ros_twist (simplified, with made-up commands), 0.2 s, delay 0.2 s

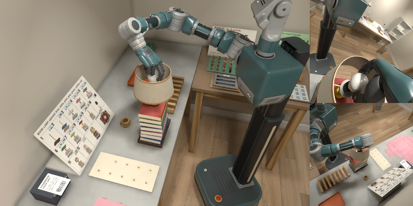R 497 -119 396, -1 -1 -100, -60 80 0, 50, tips 15 14 124, 24 79 126, 6 79 125, -10 40 62, -21 39 55. Base. Camera 690 729 1054, -16 -70 -69, -97 24 -1

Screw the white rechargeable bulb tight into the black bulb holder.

twist: {linear: {x: 0.000, y: 0.002, z: -0.001}, angular: {x: -0.03, y: 0.00, z: -2.01}}
gripper: {position: 0.035}
thumb: {thumb_x: 0.000, thumb_y: 0.000, thumb_z: 0.000}
index: {index_x: 0.000, index_y: 0.000, index_z: 0.000}
middle: {middle_x: 0.000, middle_y: 0.000, middle_z: 0.000}
ring: {ring_x: 0.000, ring_y: 0.000, ring_z: 0.000}
little: {little_x: -0.001, little_y: 0.000, little_z: -0.006}
cmd_vel: {linear: {x: 0.000, y: 0.000}, angular: {z: 0.00}}
